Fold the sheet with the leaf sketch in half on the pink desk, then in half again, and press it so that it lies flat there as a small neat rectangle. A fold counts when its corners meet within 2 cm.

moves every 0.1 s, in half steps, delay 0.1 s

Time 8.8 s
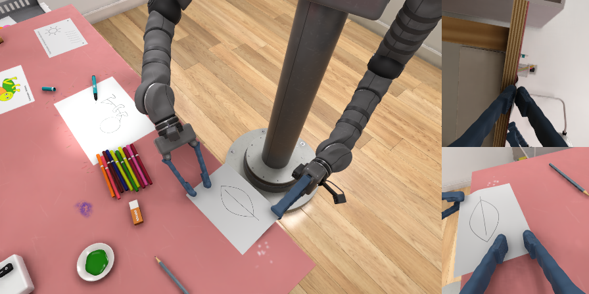C556 R488672328543561434416500445028e459623454 L536675313427500431500400500000e628647422

L500468500468500470500
L500464500465502467500
L497464503465502467500
L495464504465500467500
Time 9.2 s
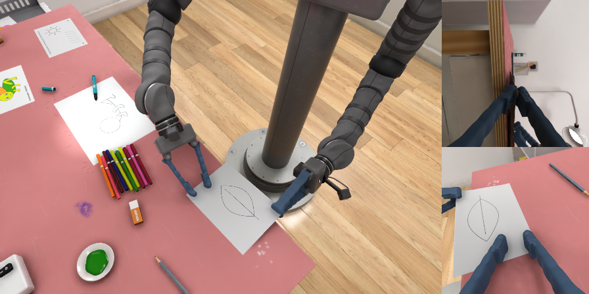C556 R488672328543561434416500445028e459623454 L536670313427500431485402515000e630647423

L494464507463500467500
R499506503 L492464507463500467500
L489466511464502469500
L487466512466502469500
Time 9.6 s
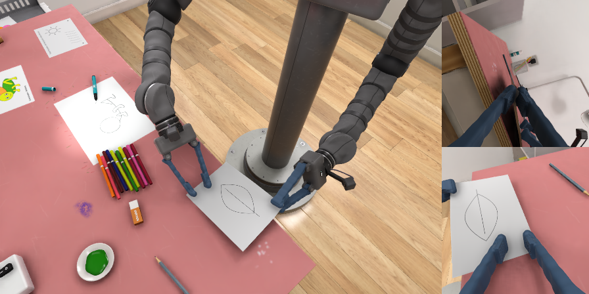C556 R488672328543561434416500445028e459623454 L535664314427500432467412535001e632646423

R499506503502502499500 L484468513466502469500
R497506503 L481468512465502467500
R497506503502504499500 L480470515465502467500
R495506504 L478470515464504469500
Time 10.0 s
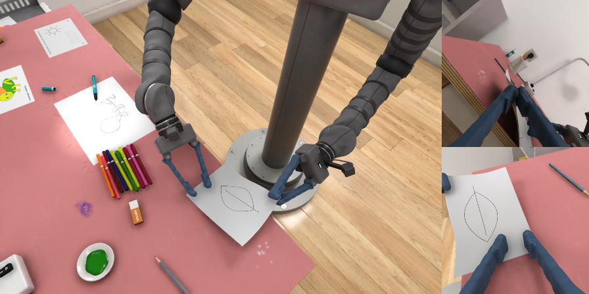C556 R488672328543561434416500446028e459623454 L532659316426500432452429552001e635646422

R495506504503504501500 L477474518464504469500
R495506504501504502500 L475474519464504469500
R495506504 L475478519464504469500
R495506504502504499500 L473478519464504469500
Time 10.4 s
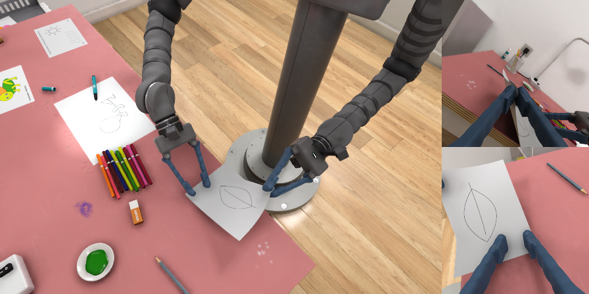C556 R488672328541561433415500447028e459623455 L528653319425500434441455567001e641646415

R493506505502506499500 L472482522464504469500
L472484522464504469500
R496506506500506500500 L473486524464506469500
R494506507 L473488524464506469500
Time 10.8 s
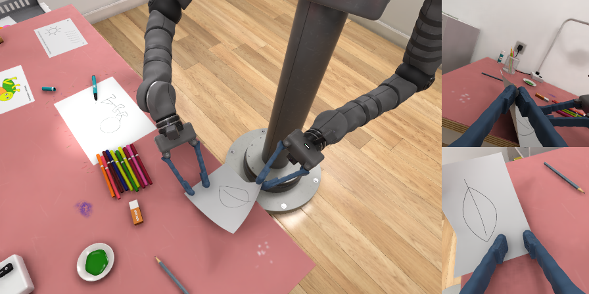C556 R487672328540561432414500449028e459623456 L524651322424500435437479574001e645645408

R494506507502506499500 L473490524462506470500
R493506505502506499500 L471494525462506470500
R493506505502506499500 L469496525461506473500
R493506505502506499500 L471498525461504473500
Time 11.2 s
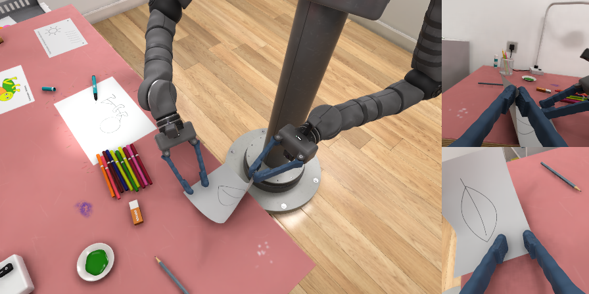C556 R486672329538561431412500452028e459624457 L519649327422500438438507578001e647644399

L472502526460504475500
R495506504502506499500 L474502526460504475500
R495506504 L474506526458504476500
R496506506501506502500 L474508528458504476500
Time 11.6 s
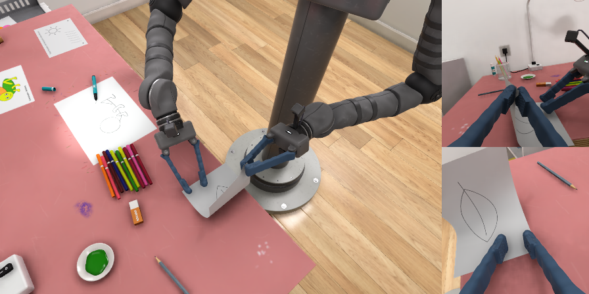C556 R485672329536561430411500454028e459624458 L514649331420497440443535574001e646644396

R496506506 L476510527458504476500
R496506506502506499500 L477512524459502478500
L479516523459502478500
R495506504502506499500 L479518523457502479500
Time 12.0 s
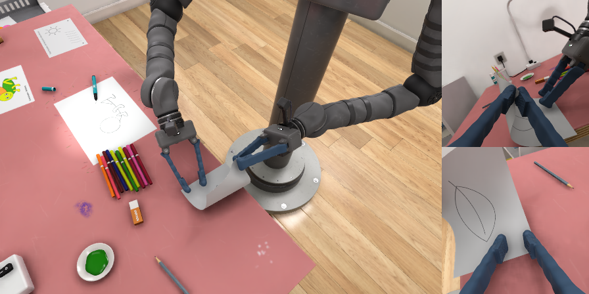C556 R485672330534561429410500457028e459624459 L510650335419494442451560563001e644644394

R495506504 L481520523457500479500
R496506506500504500500 L483522522457500479500
R496506506502504499500 L484522519457500479500
R496506506502504499500 L485524517459498478500
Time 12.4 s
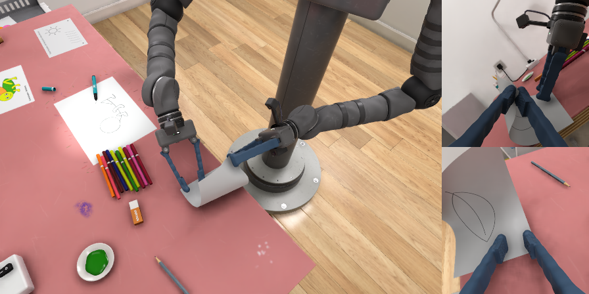C556 R484672330532561428409500459028e459625460 L507653339417490444460579545001e641644391

L487528516457498479500
R497506503 L489528515457498479500
R497506503502502499500 L490530513457498479500
L491532510457496479500
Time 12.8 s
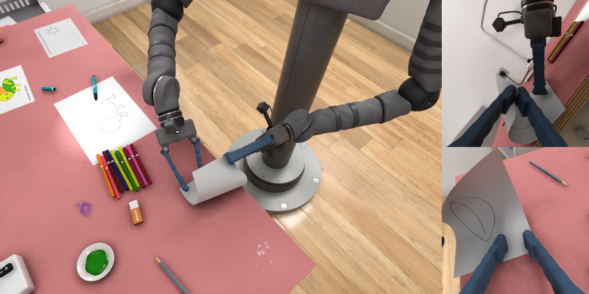C556 R484672331531561427408500461028e460625461 L505658342417487447470593523001e639644389

L493534509457494479500
R499506503500502500500 L494534507458494480500
L493536509458494480500
L494536511458492480500
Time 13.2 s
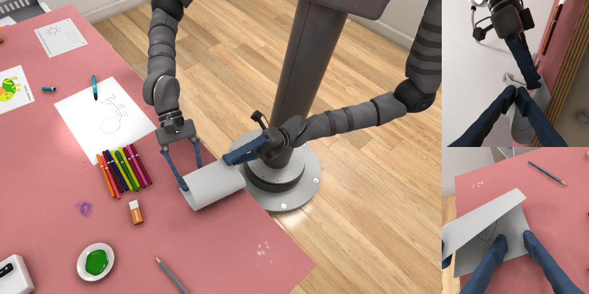C556 R484672331531561427408500461028e460625461 L504663344416483448482598497001e636645388

L495534509458492480500
L498530505460492482500
L499520503471494486500
hold
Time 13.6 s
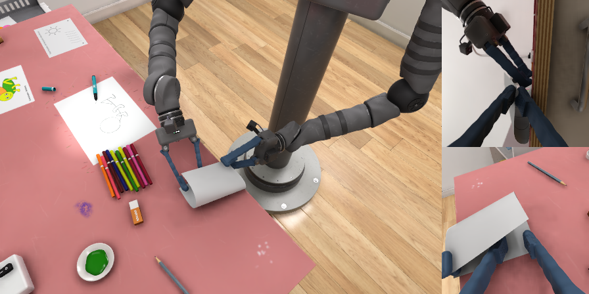C556 R483672331530561427408500462028e460625462 L503669345417479449495595470001e631646389

hold
hold
hold
hold
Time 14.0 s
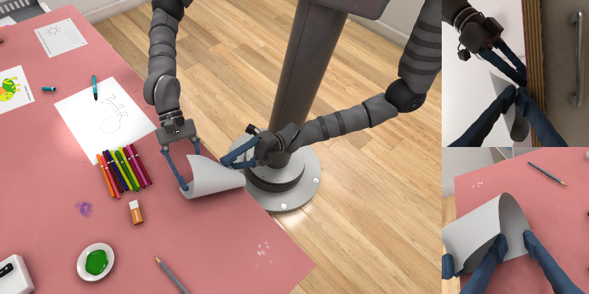C556 R483672331530561427408500462028e460625462 L503669346417478449497594465001e631646389

hold
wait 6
R499504503
R495496509
R490484517
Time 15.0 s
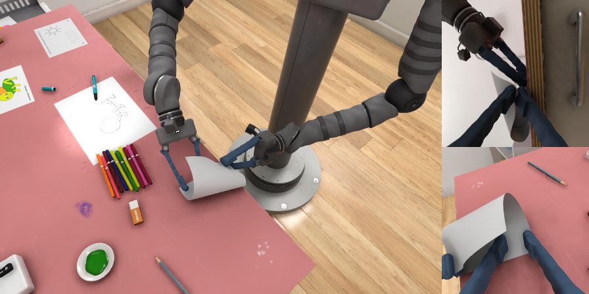C556 R483672331530561427408500462028e460625462 L503669346417478449497594465001e631646389

R472468544502498499500e475482540
R460452566503496501500
R460432572503494501500
R476410559
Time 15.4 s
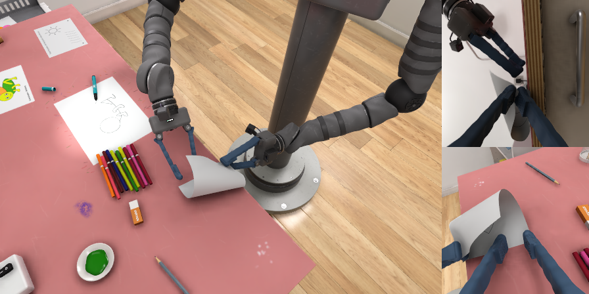C556 R479667339531562428408500461028e456623467 L503669346417478449497594465001e631646389

R495392535500494500500 L499506498
R512384514502494499500
R534396488502492499500
R554416463502492499500
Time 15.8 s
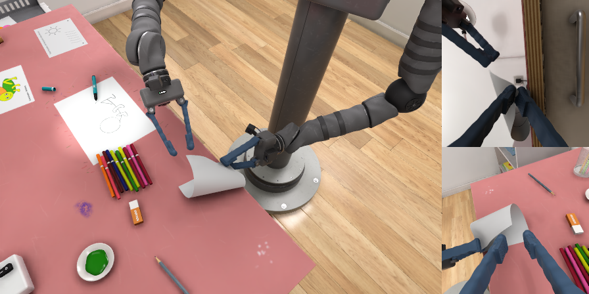C556 R479646344533563429409500458028e447613473 L503669346417478449497594465001e631646389

R572450439
R580482425502494499500
R572522421502494499500
R558556425501494502500
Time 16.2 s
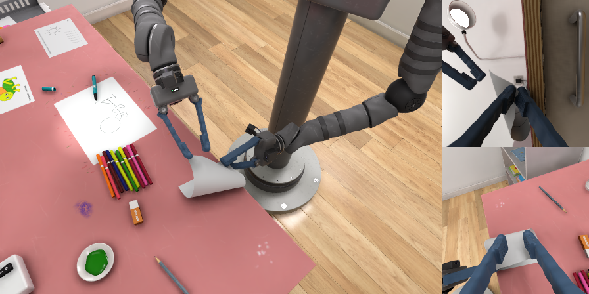C556 R490641335535563431411500455028e448614462 L503669346417479449497594465001e631646389

R537588438501494502500
R521604444501494502500
R504610447
R497606443500496500500
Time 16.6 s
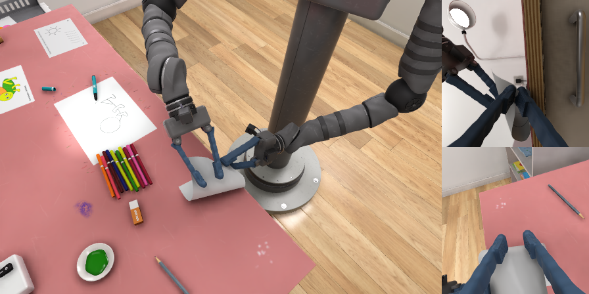C556 R496655324538564433413500451028e456619450 L503669346417479449497594465001e631646389

R491588445
R489568452
R489548461
R491536471
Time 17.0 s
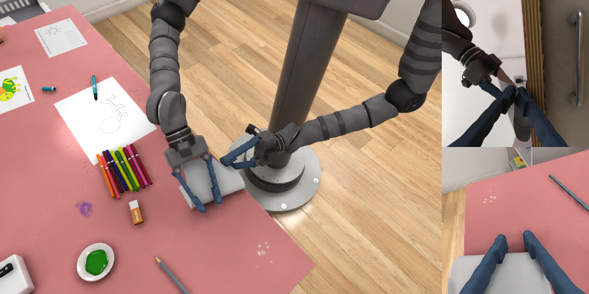C556 R495670314539564434414500450028e464622440 L503669346417479449497594465001e631646389

R494522481
hold
hold
hold
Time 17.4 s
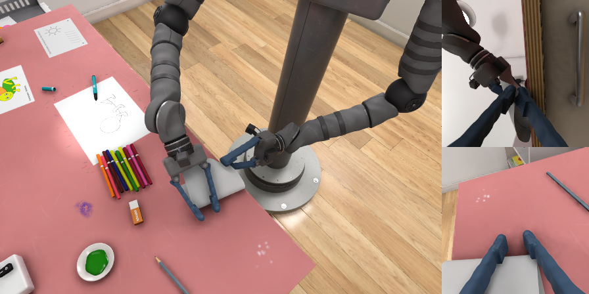C556 R494672312539564434413500450027e465622438 L503669346417479449497594465001e631646389

R499504498
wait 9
R499476498e496496500
R498452501e486492503
R490456517500506500500
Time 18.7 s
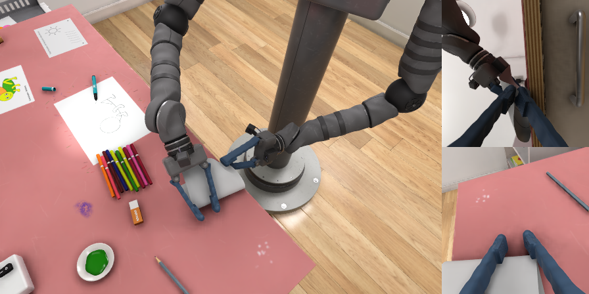C556 R494671312538564433413500450028e465622438 L503669346417479449497594465001e631646389

R480486536502514499500
R482518535
R489528522500508500500
R498532505
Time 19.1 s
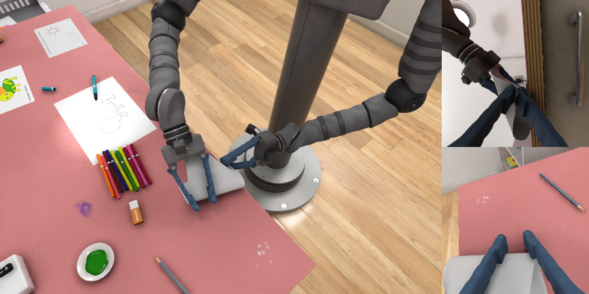C556 R491668316534565432410500455028e463622443 L503669346417479449497594465001e631646389

R500530500
R500520500
R501504502
R507466508500502500500
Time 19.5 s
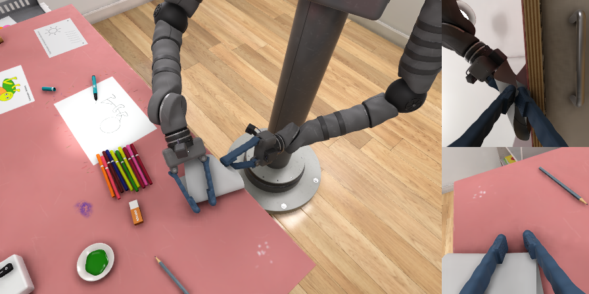C556 R491672317534564431410500456028e464624444 L503669346417479449497594465001e631646389

R522432517500506500500
R548424534500508500500
R572450551500508500500
R576504549500508500500
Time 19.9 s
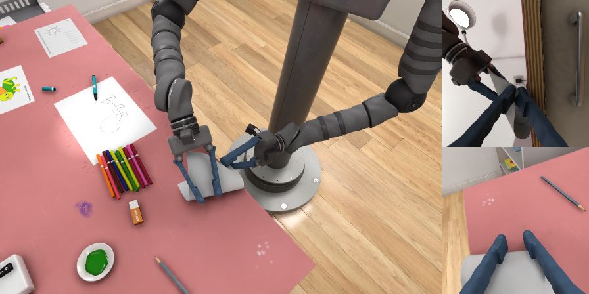C556 R498662322531565430409500460028e462624449 L503669346417479449497594465001e631646389

R565544534499506498500
R543560511
R524552495 L501504497502500499513
R511536489500502500500 L500498496
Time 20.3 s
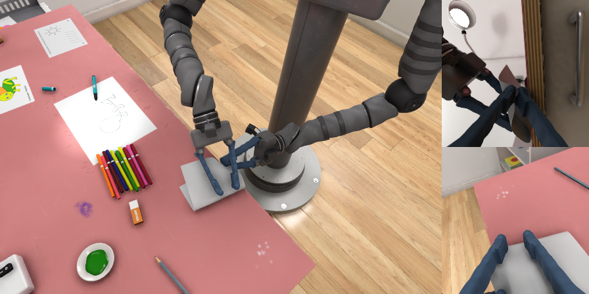C556 R506669326529564429407500462028e467629453 L503669346417479449497594465001e631646389

R506526493 L502490495
hold
R500508500 L503492497
hold
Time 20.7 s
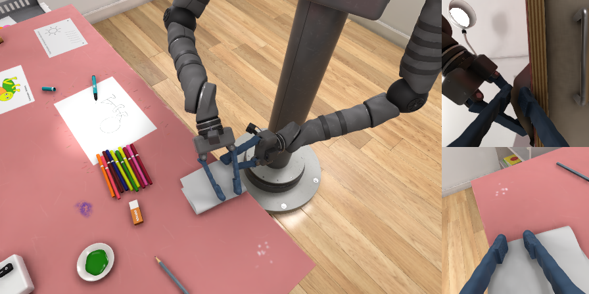C556 R507672324529564429407500463028e469631452 L503668345417479449497594466014e632645389

hold
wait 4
R498478501 L524508512
R500454500502496499500 L546514524503500501532
R504458494500486500500 L565514528514502507500
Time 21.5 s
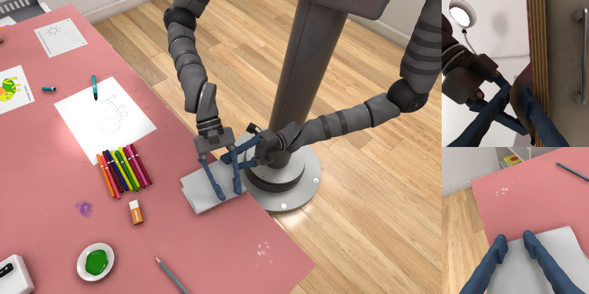C556 R507672324529564429407500463028e469631452 L504668345417479449497594466014e633645389

R509484490500476500500 L565508517528504515500
R508514488500478500500 L557504503536506520500
R503526492 L550504495539506523500
R502532499 L544504491540506525500
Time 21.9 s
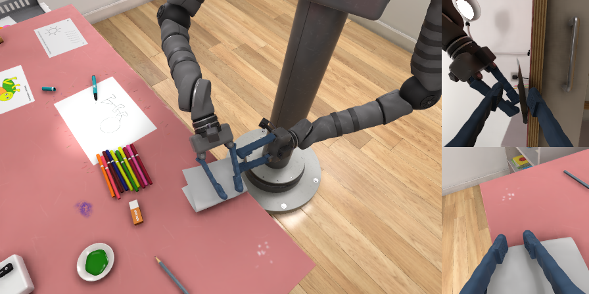C556 R508668323536564432412500453028e465626448 L515670349417481448489598481045e644644391

R500528500 L539504489542506524500
R500520500 L536504488542506524500
R500510500500496500500 L532502487541504522500
R500506506500484500500 L529502486539504523500
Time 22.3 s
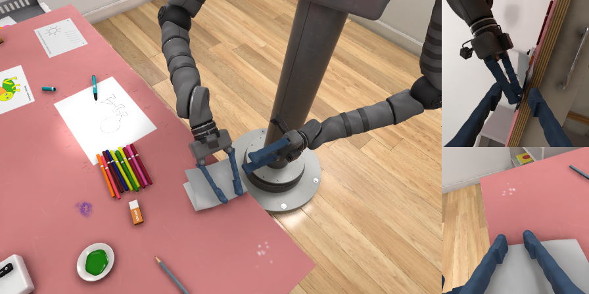C556 R509672323537564433412500452028e466627448 L521671347418482446477597503045e648642390

R500506511503470501500 L526502485540504525500
R500508515503460501500 L522504485540504525500
R500508517502454499500 L520504485540504525500
R499508518500452500500 L518504486540504525500
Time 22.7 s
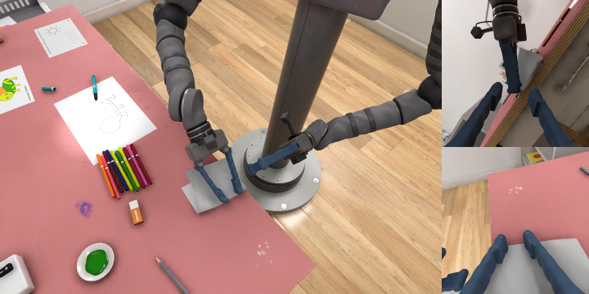C556 R509672324545564438420500441028e463624445 L526671345419484444464589526045e652641388

R499508518500452500500 L518502486540504525500
R499508520502452499500 L516502485540504525500
R499508520503452501500 L513502484540502525500
R497508520503452501500 L511502485540502525500
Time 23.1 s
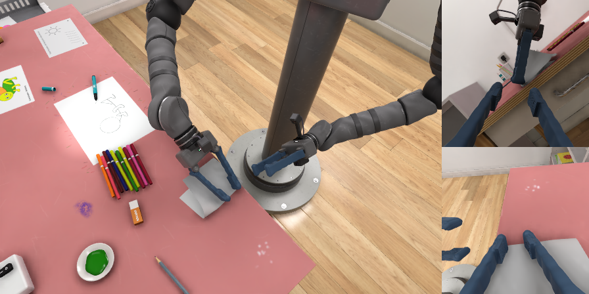C556 R509672327562564455441500419028e460617437 L530672342420486442452572550045e654639387

R499508520501452502500 L509502485538502526500
R497508520500452500500 L510502487538504526500
R499508520501452502500 L507502486539502527500
R497508520503452501500 L508502488541502527500
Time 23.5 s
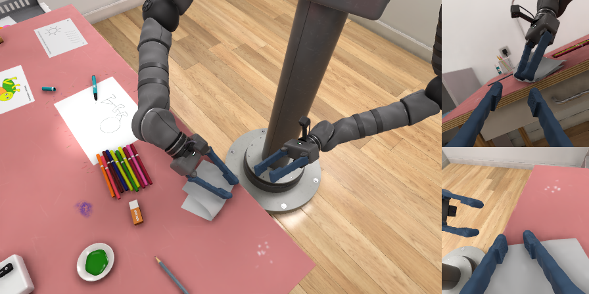C556 R508672329571564471463500407028e460612429 L531672340421487441444553563045e655639386

R497508520501452502500 L506502489539502527500
R496508521501452502500 L506504489538502526500
R496508521501452502500 L504502490538502526500
R496510521501452502500 L504502490539502527500
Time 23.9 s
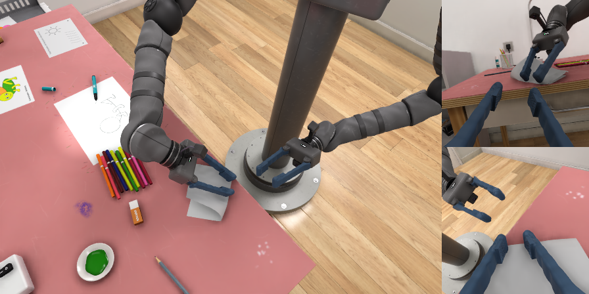C556 R508672332577563494493500400028e467603413 L532672338422489439438524575045e656639386

R495508519501454502500 L504502490536502526500
R495508515501468502500 L501502493527500519500
L500500496
hold
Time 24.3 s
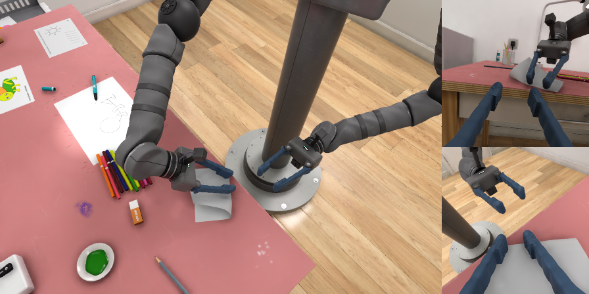C556 R508672334577563511514500401028e479598401 L533673336423490437437502577045e656638386

L500500500500500500500
hold
R497508503
hold
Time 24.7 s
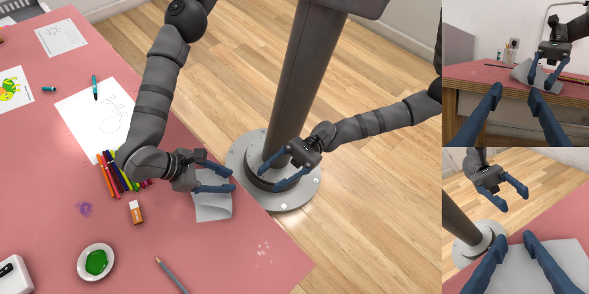C556 R508672335576563513516500401028e481597399 L533673336423491437437499577045e656639386

hold
hold
L501500497513500510500
R499502503 L502500495525500518500
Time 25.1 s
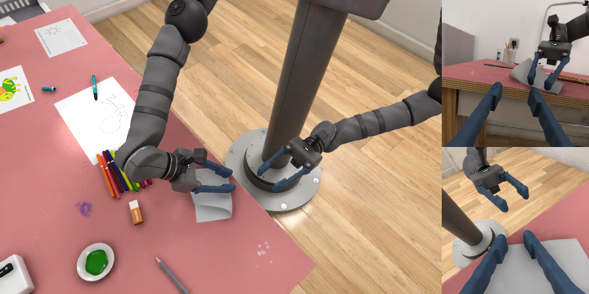C556 R508672335576563513517500401028e481597399 L533673336423490437437499577045e656638386

R499478503 L501500493536502526500
R499454503501502502490 L501502493537502528500
R498446501500514500500 L501502493537500528500
R497456499497530499500 L501502493537500528500
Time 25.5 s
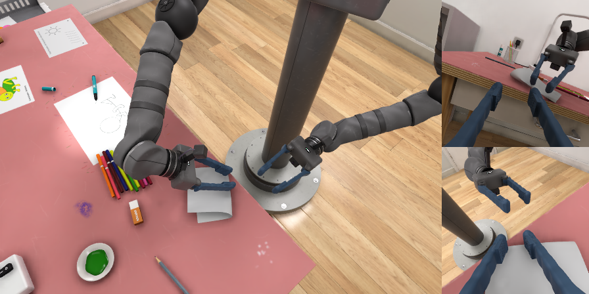C556 R507668335576564513516500401028e475596402 L533673335424492436439475575045e656638386

R493474499497542497500e415544605 L500500494540500529500
R487482499496548495500 L500500496538500530500
R482488499498550494500 L500502496538498530500
R477492501498550494500 L500502496537498528500
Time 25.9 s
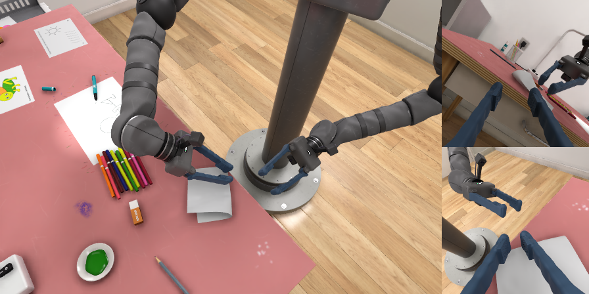C556 R506663335577564494493499400018e461602418 L533673334425493434446449567045e656639386

R477496501498550494500 L500500496537498528500
R477496501498548494500 L500500496538500530500
R477498503498548494500 L501500497538500530500
R477498503496548495500 L501500497536498531500
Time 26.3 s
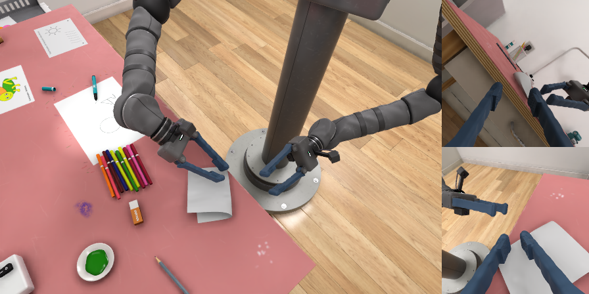C556 R502662335573562471465498406018e454609434 L533673333426496432456427552045e656639387

R477498503496548495500 L501500497536498531500
R477500501497548497500 L499502498536498531500
R477500501499548496500 L499502498536498531500
R475500503499548496500 L499502498536498531500
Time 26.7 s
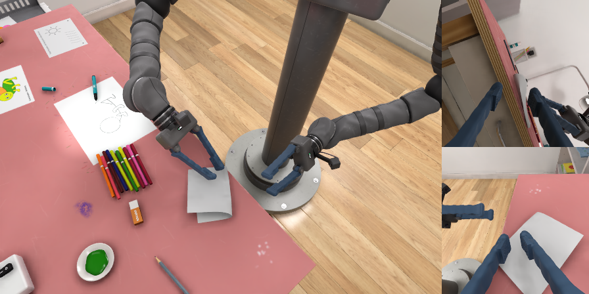C556 R498662335563560450440497420018e452614449 L534673333428497431471411534045e656639389

R475498503498550494500 L500500500536496531500
R475500503498550494500e514528566 L499500498536496531500
R475500503496548495500e519532559 L500500500536496531500
R475500503497548497500e526534554 L499500498534498530500
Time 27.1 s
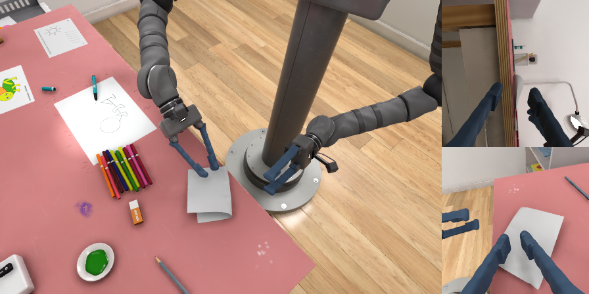C556 R494662336548558434419498441018e452618460 L533673333429499429488402513045e655640390

R475498503497548497500e535538549 L500500500523498521500
R475498503499548496500
R475498503498548494500
R474498504497546497500 L500500500501500502500
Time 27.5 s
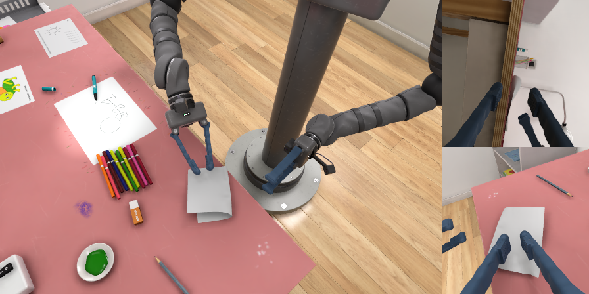C556 R490662336529556422406499465018e457624469 L533673332430500428500400500045e655640392

R480500504497534499500
hold
R496500500500508500500
hold
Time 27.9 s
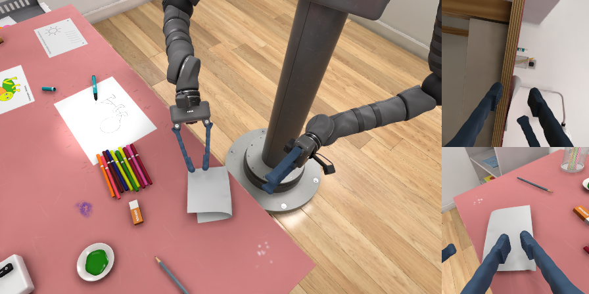C556 R487662337514555417402500483018e466631473 L533673332430500428500400500045e655640392

R500500500
hold
R503518507 L504496499499504498484
R510546520500502500500 L511486496500514496500
R513564527 L516478491501522493500
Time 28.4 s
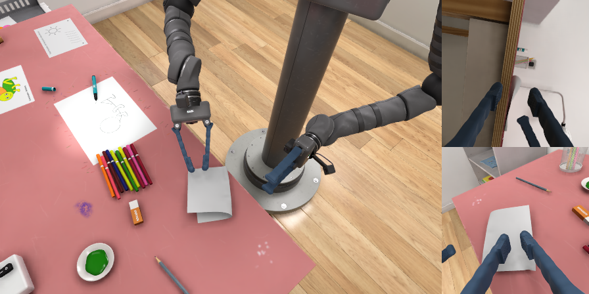C556 R487662337514555417401500483018e467631474 L533673332430500429500400500045e655640391

R510560520 L520472490501526493500
R504542509 L520472490501528493500
L521472487501528493500
R502508495500492500500 L520472485501528491500
